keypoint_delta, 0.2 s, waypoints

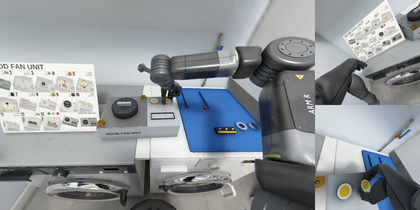R 66 337 419, 0 100 0, 58 0 82, 40, tips 15 19 125, 24 74 125, 6 75 126, -10 40 62, -22 39 57. L -489 242 25, 0 100 0, 25 0 -97, 96, tips 15 12 123, 21 -106 124, 4 -106 125, -13 -107 122, -28 -104 102. Base. Head -20 35. Camera 446, 3 67 74, 100 -5 0

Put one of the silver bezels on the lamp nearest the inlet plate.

R500485500t500500500i500500500m500500500r500500502l501500502 L500500500 B500500500
